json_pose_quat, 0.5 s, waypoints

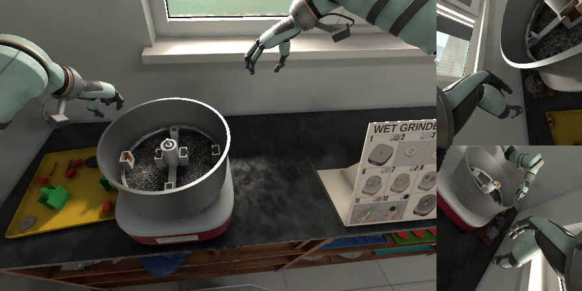R 599 -164 331, 21 0 -98, -1 100 0, 50, tips 12 8 104, 18 70 105, 4 71 105. L 568 235 246, 30 24 -92, -62 78 0, 19, tips 12 -17 105, 13 -62 105, 5 -37 62. Base. Camera 158 -7 559, 65 -7 -76, -8 -100 1
{"right": {"position": [0.599, -0.164, 0.331], "rotation": [0.106, -0.003, 0.994, 0.000], "gripper": 0.050, "thumb": [0.012, 0.008, 0.104], "index": [0.018, 0.070, 0.105], "middle": [0.004, 0.071, 0.105]}, "left": {"position": [0.568, 0.235, 0.246], "rotation": [0.183, -0.323, 0.926, 0.064], "gripper": 0.019, "thumb": [0.012, -0.017, 0.105], "index": [0.013, -0.062, 0.105], "middle": [0.005, -0.037, 0.062]}, "base": [0.000, 0.000, 0.000]}

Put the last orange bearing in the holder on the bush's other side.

{"right": {"position": [0.599, -0.163, 0.331], "gripper": 0.051}, "left": {"position": [0.634, 0.307, 0.082], "rotation": [0.212, -0.083, 0.974, 0.020], "thumb": [0.012, -0.018, 0.105], "index": [0.012, -0.060, 0.105]}}
